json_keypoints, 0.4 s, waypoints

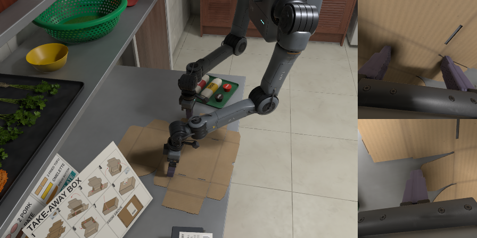R 387 13 49, 0 -1 -100, 45 89 -1, 0. L 519 277 17, 20 -4 -98, 19 98 0, 94. Base. Camera 577 1242 1155, -8 -74 -67, -99 15 -5
{"right": {"points": [387.1, 14.4, 168.5, 382.2, 3.9, 48.7, 391.3, 21.7, 48.4]}, "left": {"points": [494.6, 281.7, 134.7, 529.7, 332.9, 17.2, 507.8, 221.2, 17.1]}, "base": [0.0, 0.0, 0.000]}

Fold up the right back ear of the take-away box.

{"right": {"points": [400.4, 65.4, 193.6, 404.4, 52.3, 73.9, 413.7, 70.4, 74.0]}, "left": {"points": [492.1, 280.3, 122.4, 527.6, 331.8, 5.3, 505.9, 219.9, 4.9]}, "base": [0.1, 0.2, 0.000]}
